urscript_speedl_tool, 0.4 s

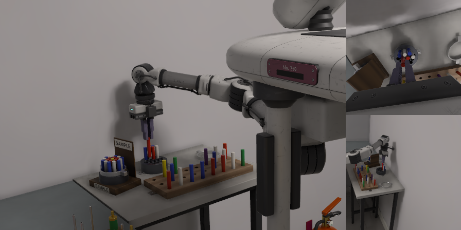R -115 451 1559, 0 100 0, 83 0 56, 10. Camera 576, -1 24 97, 100 6 0

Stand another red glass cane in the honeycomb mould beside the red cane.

speedl(in_tool([-0.001, 0.000, 0.069, 0.00, 0.00, 0.00]), a=5)
rq_move(190)
